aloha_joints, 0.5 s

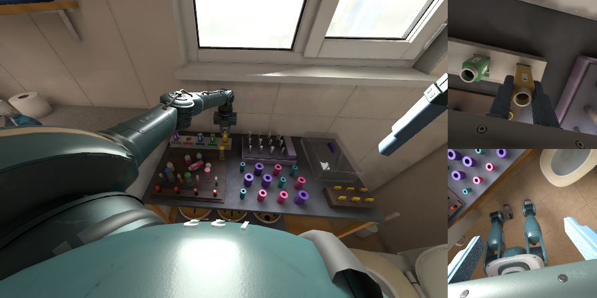R joints 133 39 -95 113 -51 98 -105, 328 -129 468, 0 0 -100, 0 -100 0, 110. L joints 76 25 -99 25 98 -71 28, 619 360 80, 1 1 -100, 45 -89 0, 24. Torso joints 445. Base. Head 32 47. Camera 97 42 605, 58 36 -73, 53 -85 0
[1.322, 0.431, -1.725, 0.442, 1.702, -1.243, 0.480, 0.22, 2.324, 0.687, -1.660, 1.971, -0.881, 1.703, -1.837, 1.00, 0.445, 0.000, 0.000, 0.000, 0.558, 0.816]

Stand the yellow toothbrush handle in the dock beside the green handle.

[1.250, 0.237, -1.667, 0.055, 1.718, -1.242, 0.280, 0.20, 2.326, 0.686, -1.659, 1.968, -0.879, 1.706, -1.838, 1.00, 0.444, 0.000, 0.000, 0.000, 0.557, 0.816]
